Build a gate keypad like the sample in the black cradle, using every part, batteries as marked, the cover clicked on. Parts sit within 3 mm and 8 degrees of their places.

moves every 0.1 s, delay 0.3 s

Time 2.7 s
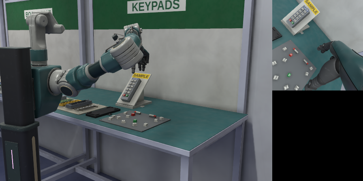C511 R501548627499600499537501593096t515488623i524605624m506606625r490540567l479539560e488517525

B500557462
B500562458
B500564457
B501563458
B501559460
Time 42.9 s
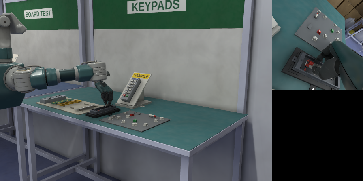C511 R456606680501600499575499434000t514535624i517556625m507545563r490542556l478542551e450547617

R498506500500503501500e499499502
R499506500500502500500e499498502
R499504500e499495501
R499504500e499496501
R499503500e499496501
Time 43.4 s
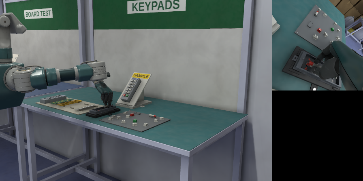C511 R456608680500600499573499432000t515535624i517555625m507545563r490543556l478542551e449546618

R499503500t503512496e499496501
Re499495501
R499501500
R499501500i501491497
hold
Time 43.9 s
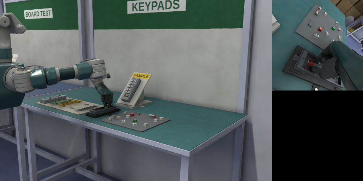C511 R456610680500600499573499432000t515536624i517556625m507545563r490543556l478542551e449544619

hold
Rt502506498i501495498
Rt500499500i500499500
Ri500501500
Rt500498500i500501500
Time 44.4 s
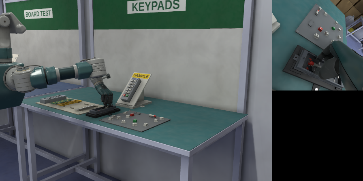C511 R456610680500600499573499432001t514535624i516557625m507545563r490543556l478542551e449544619

Rt500498500i500502500
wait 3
Rt501498500
Ri500502499
Rt501497500
hold
Rt501498501i499504501m500499511r500497510l501497509
R498497500500498500500t501504499i500498500m500499510r500497509l501497508e499494500
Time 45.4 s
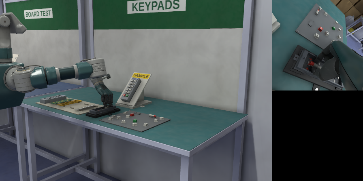C511 R456610680500600499573499432003t515534624i517558624m507545563r490543556l478542551e449544619

R498494500501494500500t501511497i501492498m500499506r500499505l501499504e499486497
R499491500501493500500t501515495i502486495m500500497r500501497l501501498e498483498
R499490499t500509497i501492497m500500497r500500497e498486498
R499493499t500500501i500501501m500500497r500500497l500500498e498492501
Rt499491503i498509503m500500502r500500502l500500502
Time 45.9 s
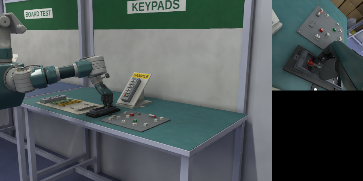C511 R455608680500600500577500437000t516540622i517553623m507543571r490541562l479540557e448539618

Rr500500503
Rl500500502
Rt500504500i500497500m499500504r500500504l500499503
hold
Ri501495500
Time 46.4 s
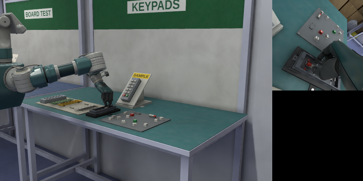C511 R456606680500600500578500437004t514533624i516560625m507544571r490541563l479540557e448536617

Rt500504500i500496500m500500501
Rt500503500i500496500
Rt500503500i500495500
R499501500t501500500i500498500
R499503500t501506498i501493498m500500499r500500499l500500499
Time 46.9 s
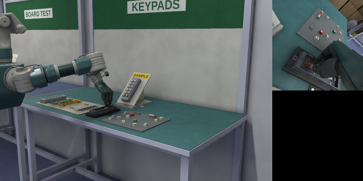C511 R456606680500600500578500437000t515540624i516554626m506543574r490541566l479539560e448536617

R499505500t501513496i502487495m500500497r500500497l501500498
R498505500l501501497
R498506500t501507498i501493498m500500497r500500497
R499507499t501507498m500500497r500500497l500500497
R499506499m500500497l500500498
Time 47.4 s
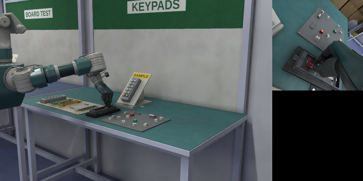C511 R456608680500600500578500437000t515542624i517552625m506543572r490541564l479539558e448537618

R498504499t501508498i502492497r500501498l500501499
Ri502492497
Rt501510497i502490497
Rt501507497i501491497
R499500499t500506498i500493498
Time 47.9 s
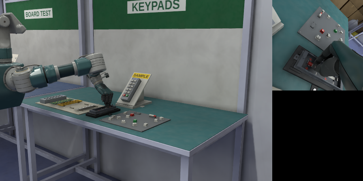C511 R456609680500600500578500437000t515542624i517552626m506543568r490541561l479540555e448538618

R500493499499499500500t500499499i499500499m500500503r500500502l500500501
R507487495499495500500t500491500i498509500m500500505r500498503l500500502
R519485489500488500500t500489500i498512500m500500506r500498504
R533489482501481500500r500499503l500500502
R543494477500474500500t500495500e510496452
R547497476500469500500i500502500r500501501e509500445
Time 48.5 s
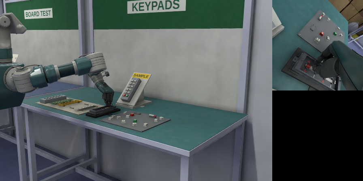C511 R460605678500600499583500444000t515535624i516557626m506543573r490540564l479540557e449536613

R547498477500466500500l500499501e506504444
R545499477500465499500r500500501e503508445
R544500478501465499500e500512448
R543500478501466500500l501499501e497513452
R544500477501466500500e496513461
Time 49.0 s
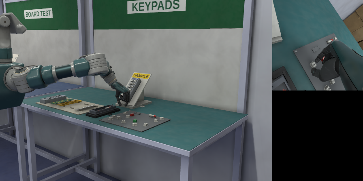C511 R485603666499600499600501497008t515530624i515563626m506544575r490540566l478540559e453536585

R544499478501467500500
R542499479501470499500
R540499480501473499500
R538502481501477499500
R533505483501481499500
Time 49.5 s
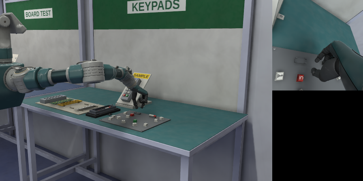C511 R508604655498600499583502555008t515530624i516563626m506544575r490540566l479539560e452543567

R521508489501487499500
R510509494500493499500
R503506498500497499500
hold
hold
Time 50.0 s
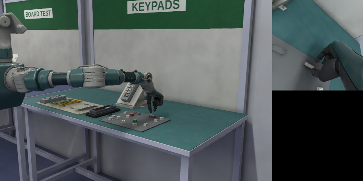C511 R524607648499600500563501578008t515530624i516563626m506544575r490540566l479539560e453548569

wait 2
R496503501
R494507502
R494510502
R496510501
R498507501
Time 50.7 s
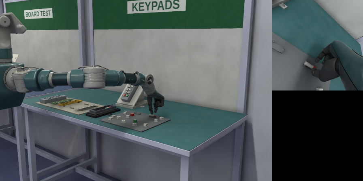C511 R523609648499600500563500578008t515530624i516563626m506544575r490540566l479539560e453548569

R498504501
R498502500
hold
hold
Rt500502500i500497500
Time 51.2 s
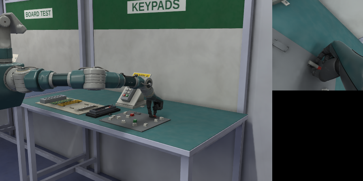C511 R522613649499600500563500578008t515530624i516563626m506544575r490540566l479539560e453550570

Rt500504500i500494500
Rt500504500
Rt500504500i501494500
Rt500504500i500498500
Rt501500500i500497499
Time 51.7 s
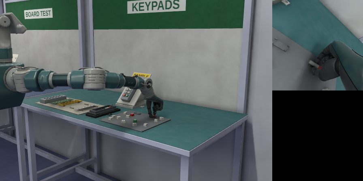C511 R523613649499600500563500578003t515533624i516558626m506543575r490540566l479539560e453550570

Rt501504499i501493498m500500499r500500499l500500499
Rt501507497i502490496m500500497r500500497l500500498
Rt501508497l500500497
Rt501510497i502489496m500500497r500500497
Rt501512497i502489497m500500497r500500497l501501497
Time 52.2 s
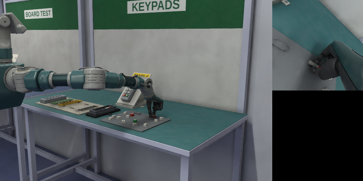C511 R523613649499600500563500578000t515535624i516556626m506544574r490540565l479539559e453550570

Rm500500497r500500497
Ri502488496m500500497r500500497l501501498
R498498500m500500497r500500497l500500498
R498491500500499500500e501495503
R496483500500497500500m500500497r500501497l500500498
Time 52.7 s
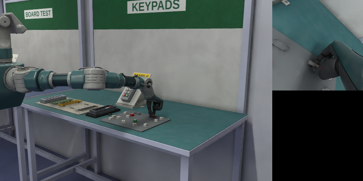C511 R523613649499600500563500578000t515535624i517556626m506544569r491540561l479540555e453550570

R487475503500492500500
R475473505500486500500m500500497l500501499
R459479509500479500500
R447489512500473500500m500501498r499501499l500501499
R441496514500468500500
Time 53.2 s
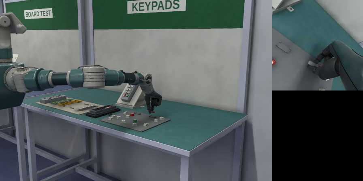C511 R518604650499600500553501585000t515535624i517555626m506544565r491540557l479540552e452547567

R440499514500466501500e499502496
R441499514500465501500r500502499l500501499
R441499514500464501500
R440500514500464501500
R440500514500465501500e504500513
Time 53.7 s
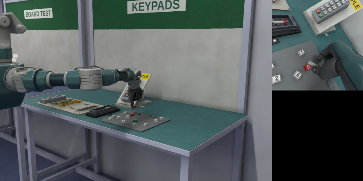C511 R488601656500600500498500600000t515535624i517555626m506545563r490542556l478541551e451548561

R440500514500466501500e504497515
R441500514500469501500
R448502512500475501500
R457505510500481501500
R471509506500488501500
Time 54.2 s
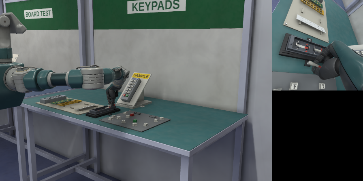C511 R457602663500600499440500580000t515535624i517555626m506545563r490543556l478542550e452548568

R484511504500493501500
R493507502t503511496
R497502500
hold
hold
